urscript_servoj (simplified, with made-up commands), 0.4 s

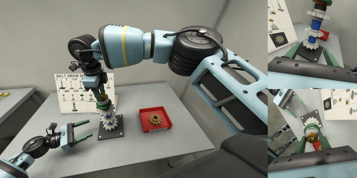R joints 135 3 -101 72 -69 87 -6, 526 34 1041, 1 0 -100, 96 -29 1, 44. L joints 52 49 -47 94 -42 43 -93, 497 146 844, 23 -96 -17, -97 -24 0, 80. Torso joints 416. Base. Head -17 40. Camera 190 -25 1333, 73 -23 -64, -29 -96 0
right: servoj([2.3595, 0.0453, -1.7632, 1.2562, -1.2036, 1.5156, -0.1049])
right: rq_move(152)
left: servoj([0.9008, 0.8505, -0.8240, 1.6367, -0.7330, 0.7508, -1.6264])
left: rq_move(70)
set_torso([0.416])
set_base([0.000, 0.000, 0.0000])
set_head([-0.2984, 0.6986])

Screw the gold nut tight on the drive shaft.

right: servoj([2.3022, 0.0524, -1.6825, 1.2572, -1.2825, 1.5689, -0.9790])
left: servoj([0.8992, 0.8495, -0.8236, 1.6346, -0.7322, 0.7521, -1.6288])
set_base([0.000, 0.000, -0.0001])
